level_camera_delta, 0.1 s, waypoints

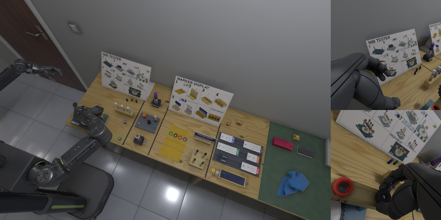R -487 1262 595, 0 100 0, 67 0 75, 21, tips 9 23 104, 20 55 105, 7 59 105, -9 35 47, -18 35 43. L -712 1032 748, 52 76 -38, -58 0 -81, 41, tips 13 -13 105, 20 -66 106, 5 -66 105, -9 -34 55, -18 -32 50. Base. Camera 1382, 0 90 44, 100 0 0

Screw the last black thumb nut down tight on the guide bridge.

R502500498500505500484t511534484i498483494m498481492r501499500l500499501 L500500500500500500501t500501500i500500500m500500500r500500500l500500500 B500500500
